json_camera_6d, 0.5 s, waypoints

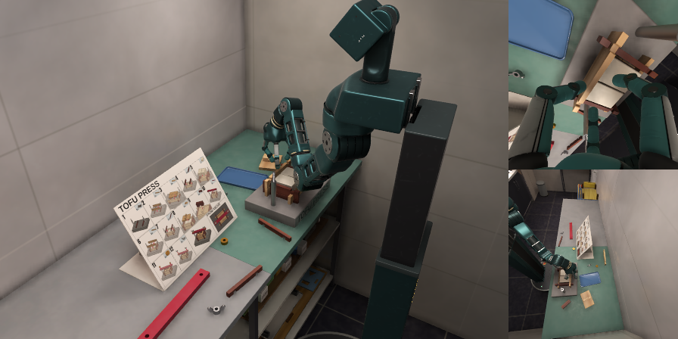R 91 -37 1659, 8 87 49, 84 20 -50, 55, tips 0 -21 152, 37 21 152, -37 22 153. Base. Camera 1001, -1 -85 -53
{"arm": {"position": [0.091, -0.037, 1.659], "rotation": [0.531, -0.454, 0.716, 0.843, 0.200, -0.499], "gripper": 0.055, "thumb": [0.000, -0.021, 0.152], "index": [0.037, 0.021, 0.152], "middle": [-0.037, 0.022, 0.153]}, "base": [0.000, 0.000, 0.000]}

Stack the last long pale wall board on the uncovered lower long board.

{"arm": {"position": [-0.005, -0.044, 1.664], "rotation": [0.553, -0.391, 0.736, 0.831, 0.323, -0.454], "gripper": 0.032, "thumb": [0.000, -0.018, 0.149], "index": [0.020, 0.011, 0.149], "middle": [-0.020, 0.012, 0.149]}, "base": [0.000, 0.000, 0.000]}
